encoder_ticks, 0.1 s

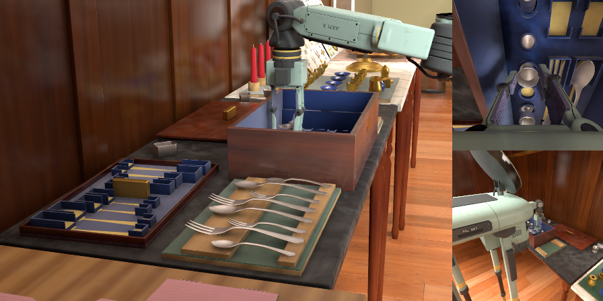R joints -91 100 78 111 77 98 68, 598 250 840, 0 0 -100, -100 0 0, 38. Torso joints 543. Base. Camera 267 1643 1197, 31 -91 -28, -95 -32 -2
1015,3181,2932,3316,2920,3160,2818,38,543,0,0,2048

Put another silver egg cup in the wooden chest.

1016,3181,2932,3316,2920,3160,2818,48,543,0,0,2048
